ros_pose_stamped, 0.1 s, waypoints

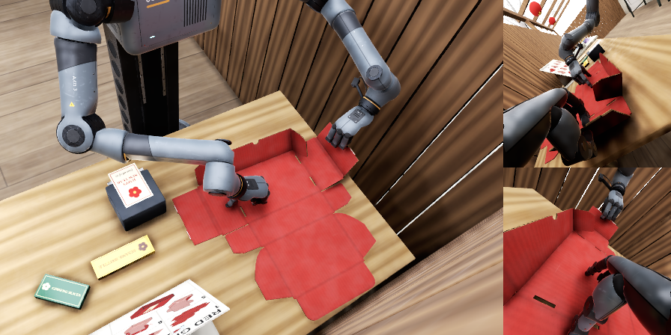R 529 3 13, 3 5 -100, 24 97 6, 73, tips 17 -17 118, 28 99 125, 6 44 75, -13 40 67. L 534 306 77, 16 -18 -97, -6 98 -19, 0, tips 18 -28 106, 24 -44 102, 6 -43 72, -13 -40 64. Base. Camera 891 -428 1055, -36 40 -84, 56 81 14
right_pose: {position: {x: 0.5289, y: 0.0033, z: 0.0135}, orientation: {x: 0.120, y: 0.992, z: 0.028, w: 0.010}}
right_gripper: {position: 0.0726}
right_thumb: {thumb_x: 0.0165, thumb_y: -0.0174, thumb_z: 0.1182}
right_index: {index_x: 0.0284, index_y: 0.0993, index_z: 0.1253}
right_middle: {middle_x: 0.0056, middle_y: 0.0441, middle_z: 0.0754}
right_ring: {ring_x: -0.0131, ring_y: 0.0398, ring_z: 0.0673}
left_pose: {position: {x: 0.5344, y: 0.3056, z: 0.0771}, orientation: {x: -0.039, y: 0.992, z: -0.092, w: 0.075}}
left_gripper: {position: 0.0000}
left_thumb: {thumb_x: 0.0179, thumb_y: -0.0278, thumb_z: 0.1062}
left_index: {index_x: 0.0238, index_y: -0.0443, index_z: 0.1023}
left_middle: {middle_x: 0.0056, middle_y: -0.0434, middle_z: 0.0721}
left_ring: {ring_x: -0.0132, ring_y: -0.0403, ring_z: 0.0636}
base: {forward: 0.0000, left: 0.0000, turn_left: 0.000}

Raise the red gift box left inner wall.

right_pose: {position: {x: 0.5251, y: -0.0026, z: -0.0094}, orientation: {x: 0.117, y: 0.993, z: 0.009, w: 0.003}}
right_gripper: {position: 0.0570}
right_thumb: {thumb_x: 0.0170, thumb_y: -0.0171, thumb_z: 0.1188}
right_index: {index_x: 0.0278, index_y: 0.0896, index_z: 0.1271}
right_middle: {middle_x: 0.0056, middle_y: 0.0441, middle_z: 0.0753}
right_ring: {ring_x: -0.0131, ring_y: 0.0397, ring_z: 0.0676}
left_pose: {position: {x: 0.5372, y: 0.3048, z: 0.0754}, orientation: {x: -0.039, y: 0.992, z: -0.091, w: 0.073}}
left_thumb: {thumb_x: 0.0189, thumb_y: -0.0418, thumb_z: 0.1013}
left_index: {index_x: 0.0228, index_y: -0.0333, index_z: 0.0983}
left_middle: {middle_x: 0.0056, middle_y: -0.0434, middle_z: 0.0697}
left_ring: {ring_x: -0.0132, ring_y: -0.0406, ring_z: 0.0616}
